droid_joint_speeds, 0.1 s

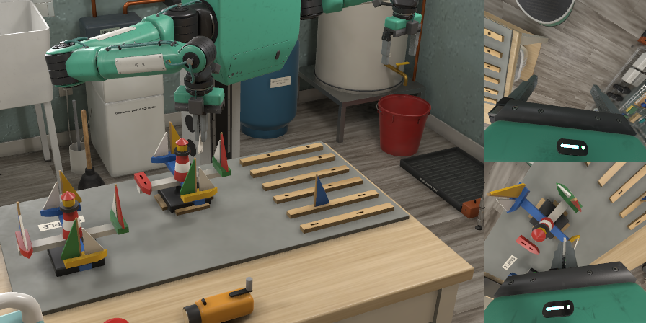R joints 90 80 -76 112 96 -102 82, 476 -462 1052, 1 1 -100, 76 66 2, 3. L joints 105 58 -87 120 -75 100 -116, 470 261 1095, 0 1 -100, 0 100 1, 110. Torso joints 614. Base. Camera 1748 -1349 1833, -68 55 -48, 62 78 1

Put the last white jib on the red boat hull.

[-0.02, 0.28, 0.07, -0.07, 0.02, -0.13, -1.02, 1.00, 0.00, 0.00, 0.00, -0.01, 0.00, 0.00, 0.00, 0.00, 0.000, 0.000, 0.000, 0.00]
